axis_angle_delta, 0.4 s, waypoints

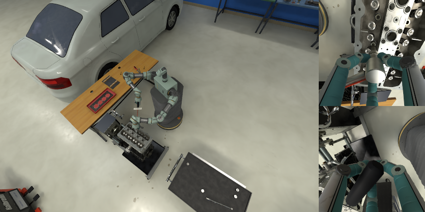R 426 -128 924, 23 0 -97, -79 58 -19, 7, tips 0 -12 147, 9 6 147, -9 6 146. L 655 199 981, 16 5 -99, 55 82 13, 15, tips 0 21 146, 12 -5 145, -12 -5 146. Base. Camera 682 889 2515, -25 -43 -87, -78 62 -9

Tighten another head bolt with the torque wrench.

right position: 9.4 -5.1 1.5; rotation: -0.15 -0.06 0.99 15.0; gripper: 0.0; thumb: 0.0 0.5 -0.2; index: -0.1 -0.2 -0.1; middle: 0.0 -0.5 -0.1
left position: 0.2 -0.2 0.2; rotation: -0.16 -0.07 0.98 15.1; gripper: 2.6; thumb: 0.1 -3.5 -2.3; index: -3.0 2.4 -3.0; middle: 2.6 2.3 -2.5
base: 0.0 0.0 0.0
